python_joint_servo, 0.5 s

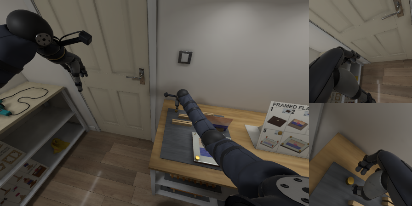R joints 44 19 -13 53 5 -62 30, 710 -379 66, 0 0 -100, 88 -47 0, 30, tips 15 24 124, 24 69 125, 6 69 125, -10 40 66, -21 39 59. L joints 92 32 -63 93 61 -97 51, 610 142 441, 0 0 -100, -100 0 0, 96, tips 15 12 123, 21 -106 124, 4 -106 125, -13 -107 122, -28 -104 102. Torso joints 768. Base. Camera 131 -24 686, 72 -21 -66, -28 -96 0
right.servo_j([0.760, 0.328, -0.226, 0.926, 0.080, -1.082, 0.526])
right.gripper.move(0.030)
right.move_thumb(0.015, 0.024, 0.124)
right.move_index(0.024, 0.069, 0.125)
right.move_middle(0.006, 0.069, 0.125)
right.move_ring(-0.010, 0.040, 0.066)
right.move_little(-0.021, 0.039, 0.059)
left.servo_j([1.606, 0.565, -1.091, 1.618, 1.066, -1.701, 0.898])
left.gripper.move(0.096)
left.move_thumb(0.015, 0.012, 0.123)
left.move_index(0.021, -0.106, 0.124)
left.move_middle(0.004, -0.106, 0.125)
left.move_ring(-0.013, -0.107, 0.122)
left.move_little(-0.028, -0.104, 0.102)
torso.move(0.768)
base.move(0.000, 0.000, 0.000)

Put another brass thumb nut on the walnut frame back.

right.servo_j([0.760, 0.307, -0.232, 0.826, 0.062, -0.986, 0.539])
right.move_thumb(0.015, 0.025, 0.124)
right.move_index(0.024, 0.070, 0.125)
